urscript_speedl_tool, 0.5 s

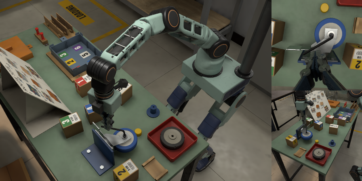R -95 865 598, 0 100 0, 85 0 -53, 0. Base. Camera 1025, 1 75 66, 100 -1 0

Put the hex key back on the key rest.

speedl(in_tool([0.002, -0.002, -0.001, -0.04, -0.06, 0.08]), a=5)
rq_move(222)
set_base([0.001, 0.000, 0.001])
